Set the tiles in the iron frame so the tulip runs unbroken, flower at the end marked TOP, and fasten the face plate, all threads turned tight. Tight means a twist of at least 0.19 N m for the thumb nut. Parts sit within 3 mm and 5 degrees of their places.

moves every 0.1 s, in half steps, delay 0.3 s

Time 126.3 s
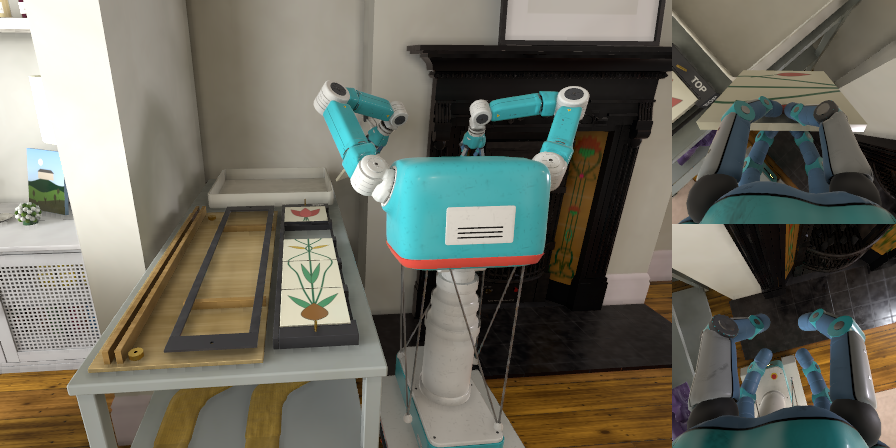C521 R633590668509586550560536429041t500473623i528500623m500527623r472500623e698534623 L533587674451576543500451587010t500510621i512500621m500487623r486500622e497530611

L583496534505512509500t501473477i463501464m502539463r538501464e583518521
L559496524504510506500t501473477i463501464m502539463r538501464e559512510
L530494511503506503500t501473477i463501464m502539463r538501464
Lt501473478i463501464m502539463r538501465
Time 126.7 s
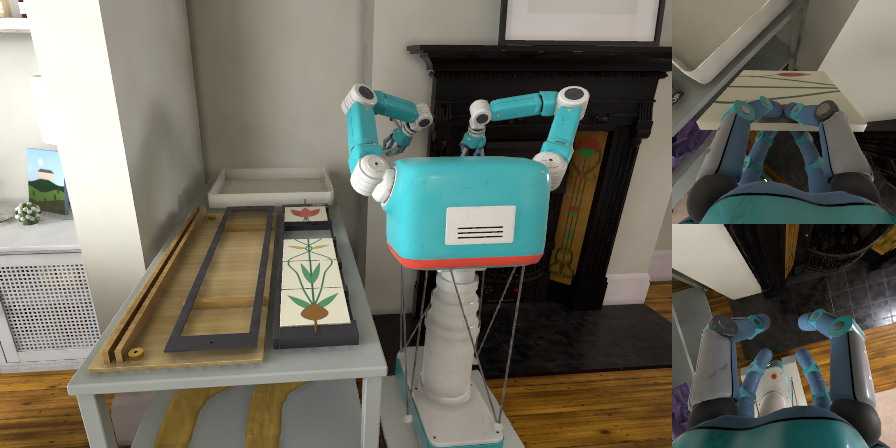C521 R633590668509586550560536429041t500473623i528500623m500527623r472500623e698534623 L556587685451572550513449585010t500510621i512500621m500487623r486500622e519533620

Lt501473478i463501464m502539463r538501465
Lt501473478i463501464m502539463r538501465
Lt501473478i463501464m502539463r538501465
Lt501473478i463501464m503539463r538501465
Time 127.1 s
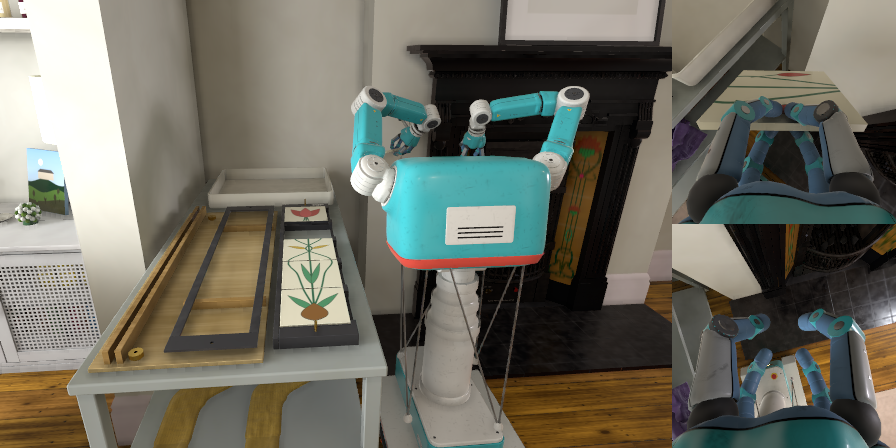C521 R633590668509586550560536429041t500473623i528500623m500527623r472500623e698534623 L562587688452570552517449584010t500510621i512500621m500487623r486500622e527535622

Lt501473478i463501464m503539463r538501465
Lt501473478i463501464m503539463r538501465
Lt501473478i463501464m503539463r538501465
Lt501473478i463501464m503539463r538501465
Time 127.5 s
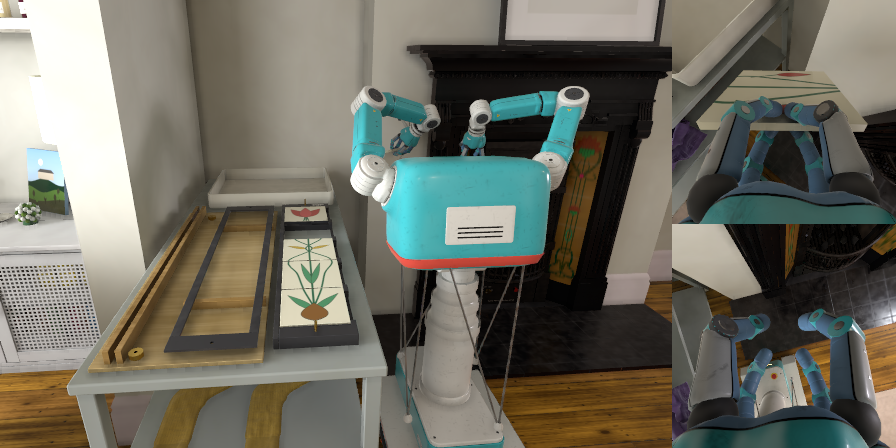C521 R633590668509586550560536429041t500473623i528500623m500527623r472500623e698534623 L562587688452570552517449584010t500510621i512500621m500487623r486500622e527535622

L499494497t501473478i463501464m503539463r538501465
Lt501473478i463501464m503539463r538501465
Lt501473478i463501464m503539463r538501465 B499500503
L502494496t501473478i463501464m503539463r538501465 B496500513
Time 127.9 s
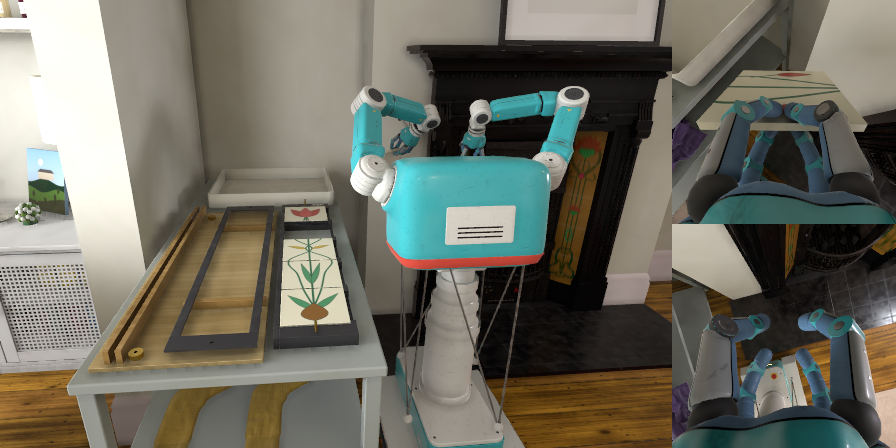C521 R633590668509586550560536429041t500473623i528500623m500527623r472500623e698534623 L562587688452570552517449584010t500510621i512500621m500487623r486500622e527535622

L502494496504500502500t501473478i463501464m503539463r538501465 B491500528
R497496497 L498492495t501473478i463501464m503539463r538501465 B487500542
Lt501473478i463501464m503539463r538501465 B484502554
Lt501473478i463501463m503539462r538501465 B481503565
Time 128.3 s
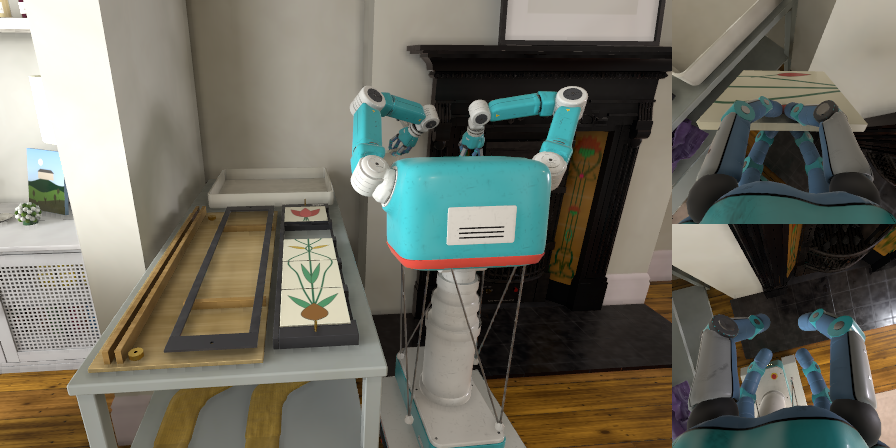C521 R631590668507586550562536430041t500473623i528500623m500527623r472500623e697534623 L559587686450570551515449585010t500510621i512500621m500487623r486500622e526535620

R500498500 L499496497t501473478i463501463m503539462r538501465 B479504575
R499496497 Lt501473478i463501463m503539462r538501465 B478506584
L499494497500498500500t501473478i463501463m503539462r538501465 B478507589
Lt501473478i463501463m503539462r538501465 B479509594
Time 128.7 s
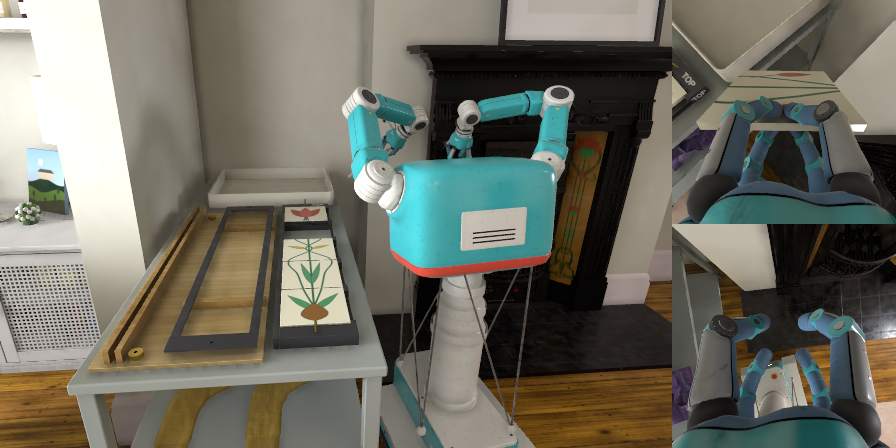C521 R616590665500586551571536439041t500473623i528500623m500527623r472500623e689534630 L542587672444570544503448585010t500510621i512500621m500487623r486500622e520534604

R503490484502498501500 Lt501473478i463501463m503539462r538501465 B481512591
Lt501473478i463501463m503539462r538501465 B485516575
Lt501473478i463501463m503539462r538501465 B489518565
R503500499 Lt501473478i463501463m503539462r537501465 B495520554
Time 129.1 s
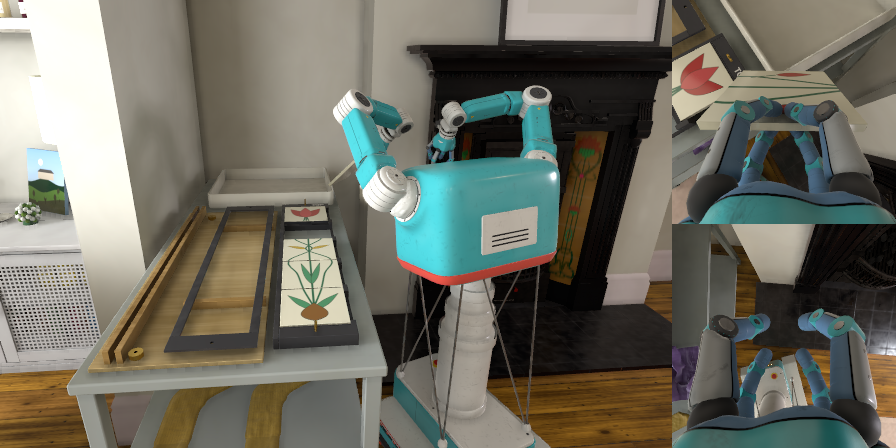C521 R597590659491586550581535454041t500473623i528500623m500527623r472500623e676534637 L522588652436570532486449585010t500510621i512500621m500487623r486500622e514534580

Lt501473478i463501463m503539462r537501465 B500522537
R501498498 L503496499t501473478i463501463m503539462r537501465
R504498500500502500500 L508496501501502503500t501473478i463501463m503539462r537501465
R505496498 Lt501473478i463501462m503539462r537501465
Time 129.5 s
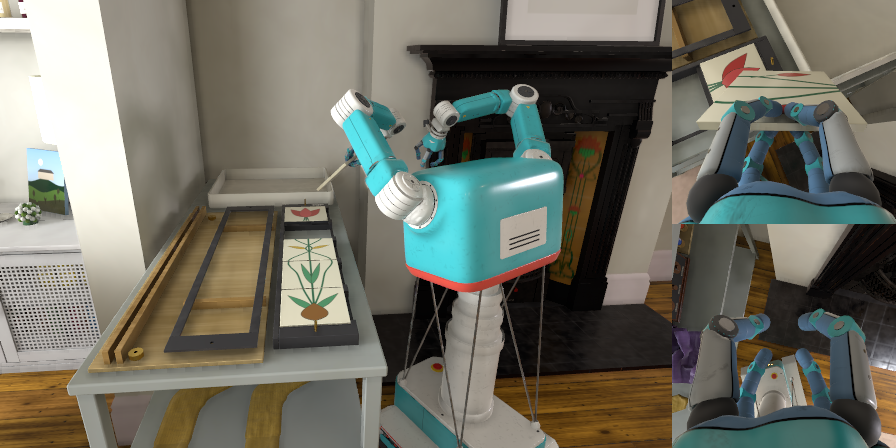C521 R584589653483586549587536466041t500473623i528500623m500527623r472500623e665533643 L511587637432570523475448582010t500510621i512500621m500487623r486500622e513533563

R502496496 Lt501473478i463501462m503539462r537501465
Lt501473478i462501462m503539462r537501465
Lt501473478i462501462m503539462r537501465
Lt501473478i462501462m503539462r537501465
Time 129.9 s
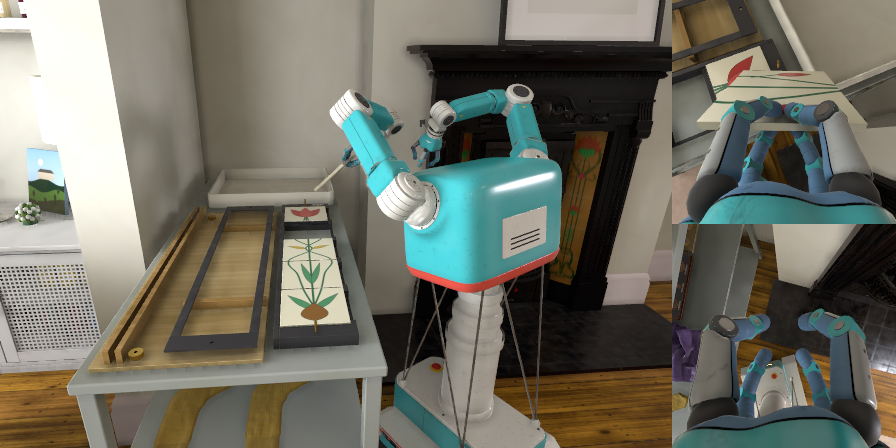C521 R582589653483586548587536466041t500473623i528500623m500527623r472500623e662533645 L510587636432570523475448582010t500510621i512500621m500487623r486500622e512533561

Lt501473478i462501462m503539462r537501465
Lt501473478i462501462m503539462r537501465
L501496494t501473478i462501462m503539462r537501466 B500500500
L493500477500496500500t501473478i462501462m503539462r537501466
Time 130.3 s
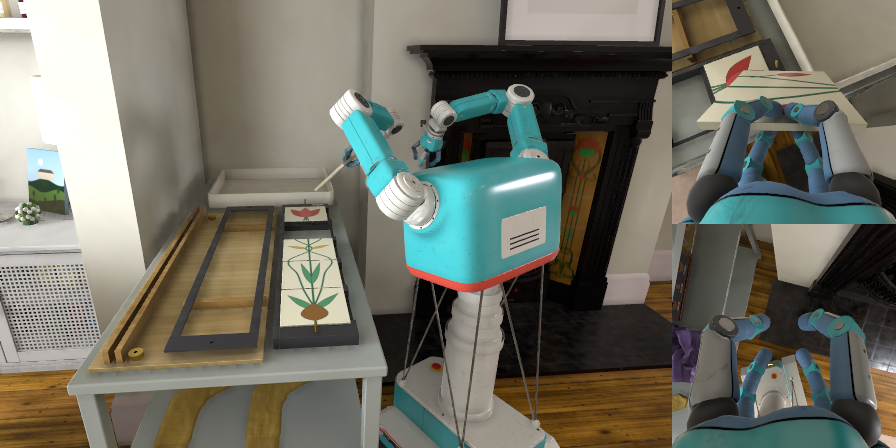C521 R583589653484586548587536466041t500473623i528500623m500527623r472500623e663533644 L511587637432570523475448582010t500510621i512500621m500487623r486500622e512533561

L481504454500490500500t501473478i462501462m503539462r537501466
L469514432500486500500t501473478i462501462m503539462r537501466
L459520414500480500500t501473478i462501462m503539462r537501466
L455520399500478500500t501473478i462501462m503539462r537501466
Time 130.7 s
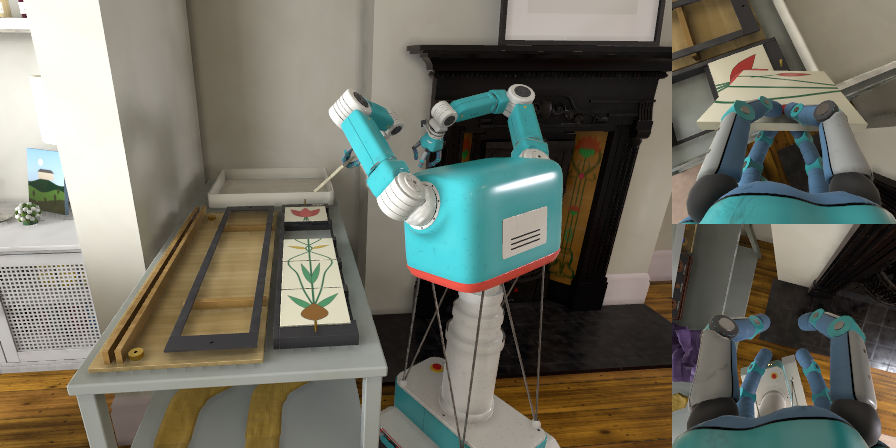C521 R584589653483586549587536466041t500473623i528500623m500527623r472500623e663533644 L510588633432570522473448581010t500510621i512500621m500487623r486500622e511533560

L453522394500476500500t501473478i462501462m503539462r537501466
L451524393498476499500t501473478i462501462m503539462r537501466
L450524395497476501500t502473478i462501462m503539462r537501466e454502451
L453522399499476502500t502473478i462501462m504539462r537501466e460502452
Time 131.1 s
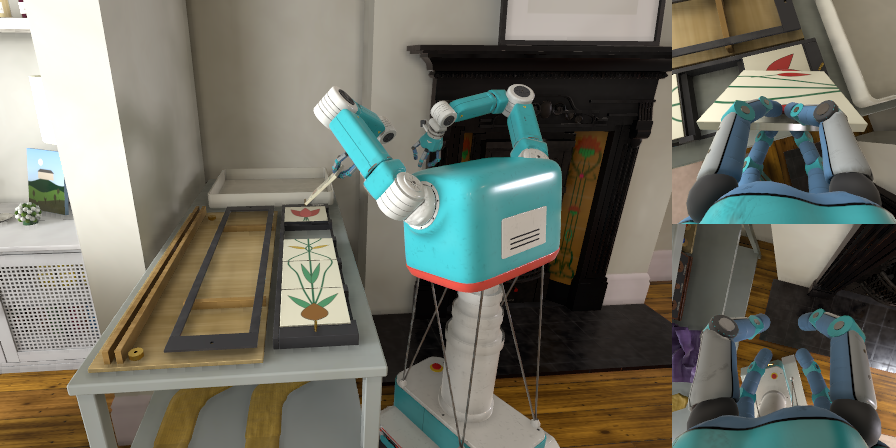C521 R583589653484586548587536466041t500473623i528500623m500527623r472500623e663533644 L500593615430571512461449577010t500510621i512500621m500487623r486500622e501531551

L458518407499478502500t502473479i462501462m504539462r537501466e461508455
L468514425499484502500t502473479i462501462m504539462r537501466e468510464
L478510447499488502500t502473479i462501462m504539462r537501466e479510478
L491502472t502473478i462501462m504539462r537501466e490508493
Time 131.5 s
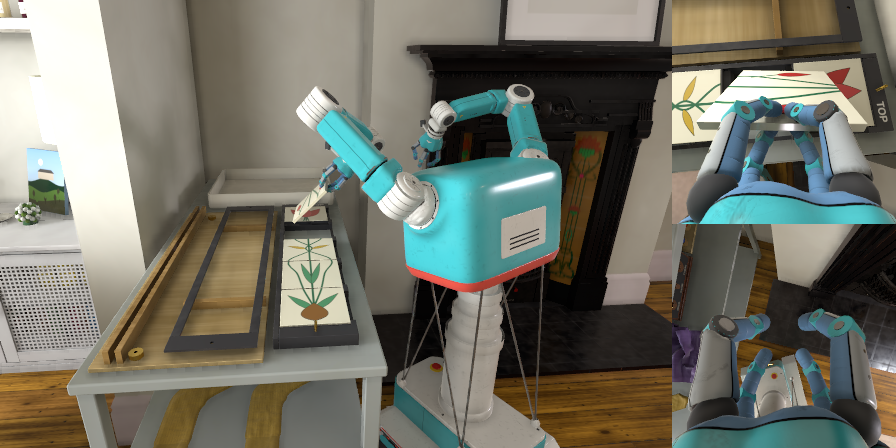C521 R583590654484586548587536466041t500473623i528500623m500527623r472500623e662533644 L489599592429571499448449569010t500510621i512500621m500487623r486500622e491530539

L498496490t502473478i462501462m504539462r537501466e498506505
Lt502473478i462501461m504539462r537501466
Lt502473478i462501461m504539462r537501466
Lt502473478i462501461m504539462r537501466
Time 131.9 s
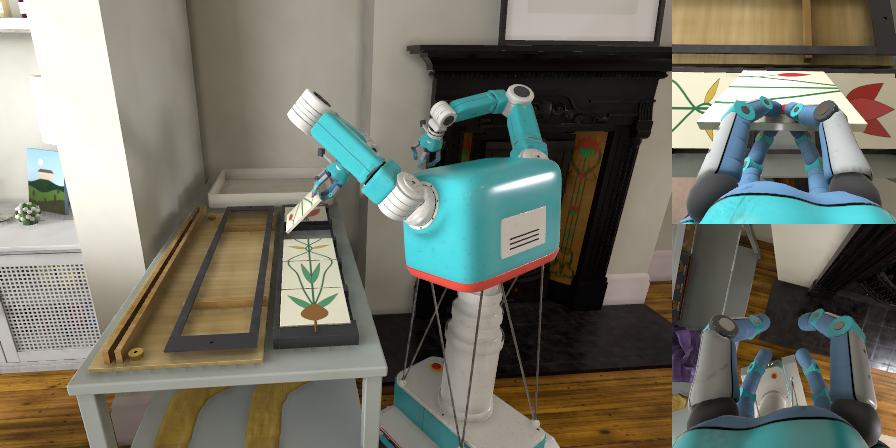C521 R583590654484586548587536466041t500473623i528500623m500527623r472500623e662534644 L485602583430571494443450565010t500510621i512500621m500487623r486500622e485531532

Lt502473478i462501461m504539462r537501466
R510498502497506503500t500491500i509500500m500509500r492500500 L501500498t502473478i462501461m504539461r537501466
R522500510489518506500t500483500i517500500m500517500r483500500 L500506500500498500500t502473479i462501462m504539462r537501467
R537504521480534511500t500479500i522500500m500522500r478500500 L498510499t502473479i462501462m504539462r537501467
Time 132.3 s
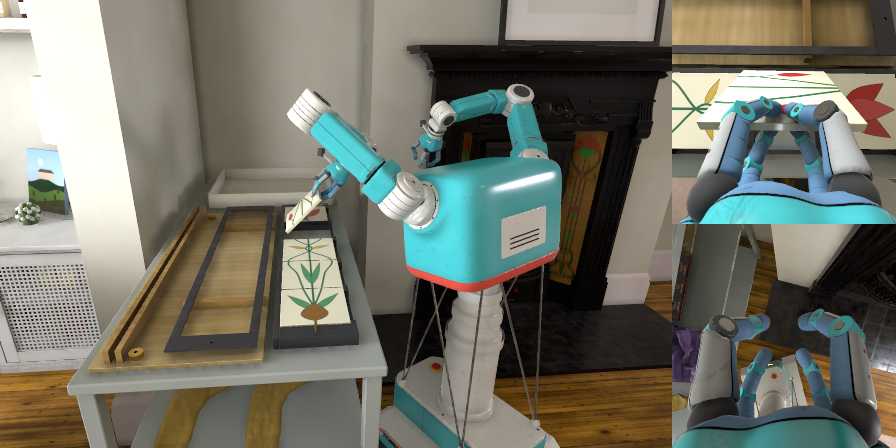C521 R583590654484586548587536466041t500473623i528500623m500527623r472500623e662533644 L485602583430571493443450565010t500510621i512500621m500487623r486500622e485531532

R553506530474548515500i516500500 L496512498t502473478i462501461m504539461r537501466
R565510537469558517500 L497512497t502473478i462501461m504539462r537501467
R571510542465566515500 L497510497t502473479i462501462m504539462r537501467
R575510544464572513500r499500500 L497510497500500500500t501485491i477501484m502524484r522501486
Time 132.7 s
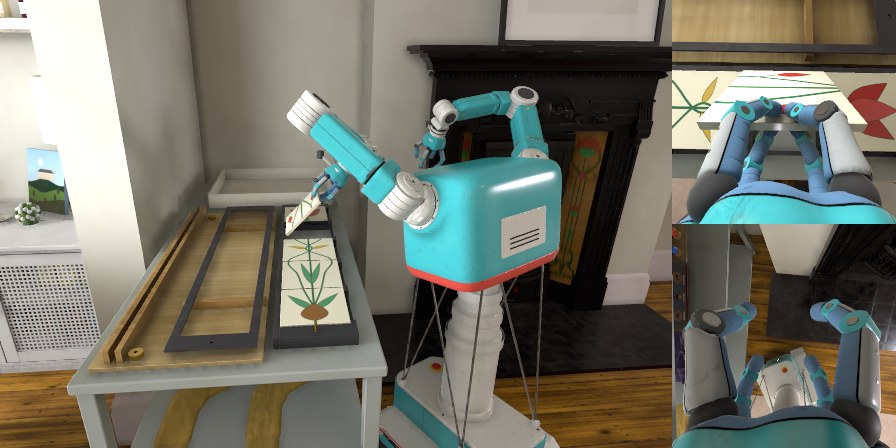C521 R589591657487590542577536447077t500454623i545500623m500545623r455500624e667535645 L484604583430571493443450565010t500510621i512500621m500487623r486500622e485532532

R575510544466572509500e538522497 L499508497t500500499i499500500m500501500r501500500
R573512543468570503500e527518499 L503506497t500501500i501500500m500499500r499500500
R567510540471566501500e517516501 L507506499t500502500i503500500m500497500r497500500
R557508534477558499500 L509510500t500503499i503500499m500497499r497500499
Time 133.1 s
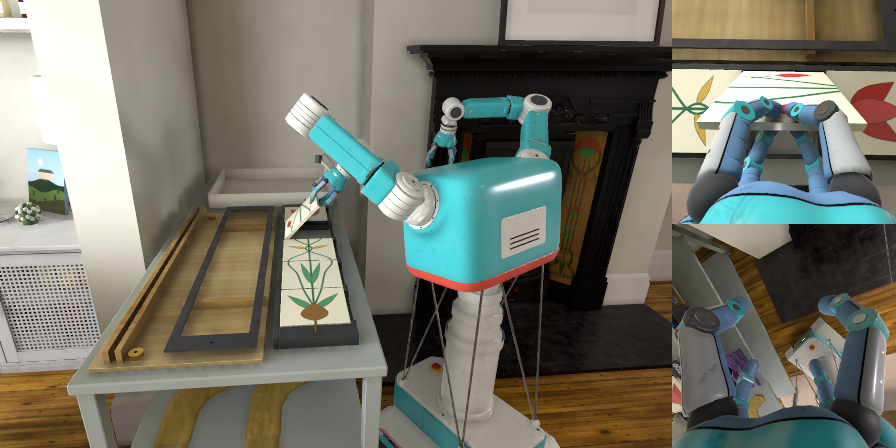C521 R604594666493597522535523409087t500450623i550500623m500551623r449500623e680542645 L483608583430571493442450565011t500511622i512500622m500487623r486500622e484534533

R543506526483544499500 L513514499t500509500i508500500m500492500r492500500
R529502515490528498500 L519520497498502499500t500520501i518500501m500482500r482500500
L520528498i517500501m500479499r479500499
R501496498498502499500 L518538499500500500500i512500501m500481499r481500499
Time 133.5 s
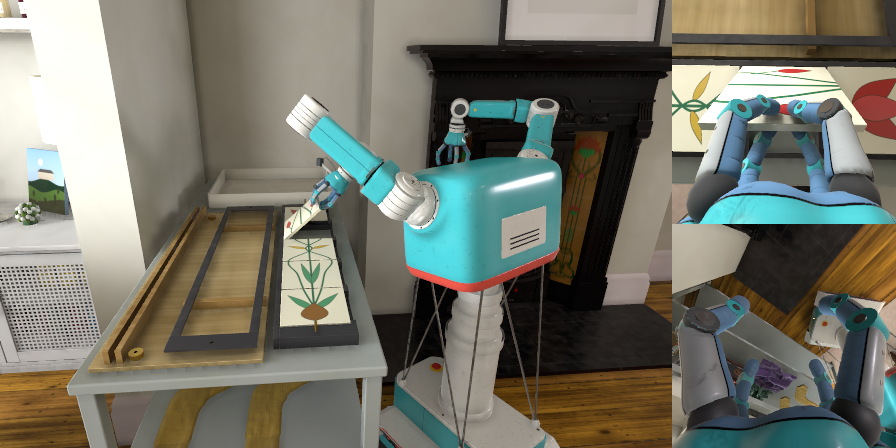C521 R618597674498600504490504401087t500450623i550500623m500551623r449500623e687545644 L484610583430571493443450565018t500515622i515500621m500483623r482500623e484535535

L516544498m500488498r487500498
R501498498 L513546499r493500499e507528538
L509548500m500498499
L503540499i501500500m500501500r501500500
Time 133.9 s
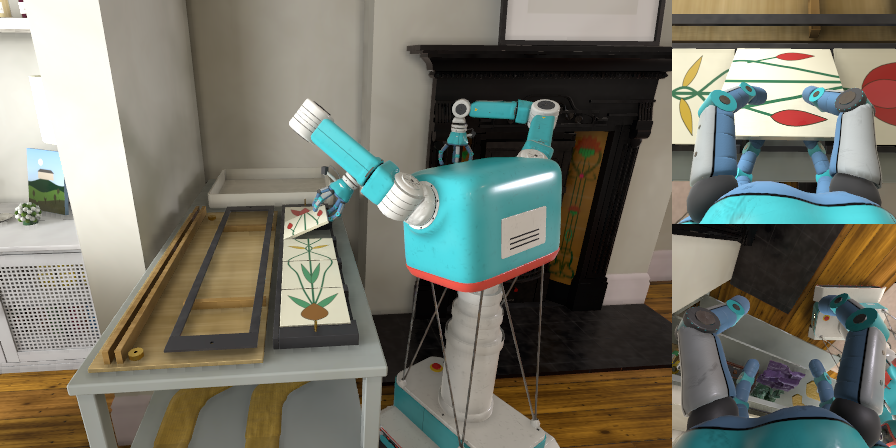C521 R621597676499600500481500402087t500450623i550500623m500551623r449500623e688546644 L488618583430571493443451566058t500533623i532500623m500461623r461500622e485538541

L499528497m500503501r503500501
L497518497m500505501r505500501
L498514495m500506501r506500501
L497512497m500507501r507500501
